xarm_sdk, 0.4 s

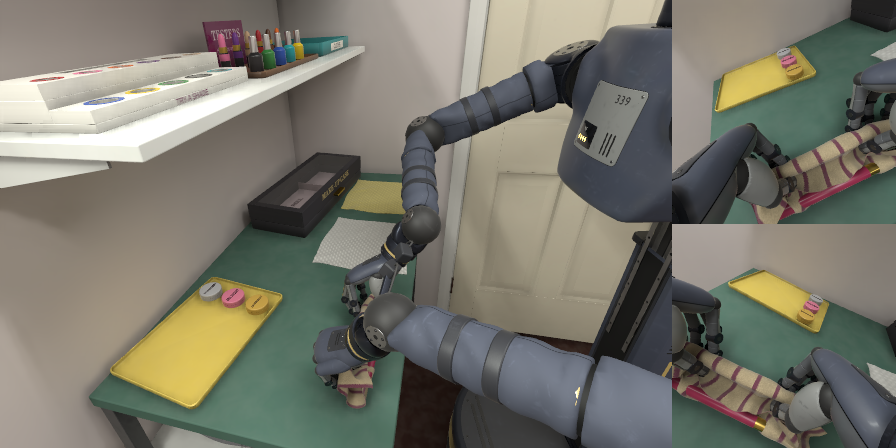R 529 83 490, 4 30 -95, 97 -24 -4, 7, tips 17 34 124, 22 53 127, 4 57 123, -13 56 121, -28 51 110. L 557 197 489, -16 -26 -95, -97 23 10, 3, tips 16 -35 124, 21 -52 126, 4 -54 125, -13 -47 122, -28 -49 110. Base. Camera 524 623 1021, 8 -86 -50, -100 -6 -6
right.set_servo_cartesian([529.0, 83.3, 490.3, -177.8, -17.2, 75.8])
right.set_gripper_position(58)
right.move_thumb(17.1, 33.7, 124.0)
right.move_index(21.6, 53.3, 126.5)
right.move_middle(4.0, 57.1, 123.3)
right.move_ring(-12.8, 56.4, 120.8)
right.move_little(-28.0, 50.9, 109.7)
left.set_servo_cartesian([556.8, 196.7, 489.3, 173.9, -17.1, -101.9])
left.set_gripper_position(26)
left.move_thumb(16.1, -35.1, 123.8)
left.move_index(20.9, -51.6, 126.0)
left.move_middle(3.9, -54.4, 124.6)
left.move_ring(-12.9, -47.1, 121.7)
left.move_little(-27.6, -49.1, 109.7)
base.move(0.0, 0.0, 0.0)

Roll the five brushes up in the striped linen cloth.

right.set_servo_cartesian([532.9, 82.8, 496.4, -182.2, -17.3, 77.1])
right.set_gripper_position(0)
right.move_thumb(17.3, 49.4, 118.3)
right.move_index(20.2, 38.8, 120.8)
right.move_middle(4.0, 57.1, 123.9)
right.move_ring(-12.6, 55.3, 120.4)
right.move_little(-27.9, 50.8, 109.7)
left.set_servo_cartesian([558.3, 196.3, 494.0, 178.3, -16.8, -103.1])
left.set_gripper_position(2)
left.move_thumb(17.1, -50.6, 118.8)
left.move_index(19.8, -38.8, 121.1)
left.move_middle(4.3, -52.1, 123.3)
left.move_ring(-12.9, -47.0, 121.6)
left.move_little(-27.5, -49.0, 109.7)
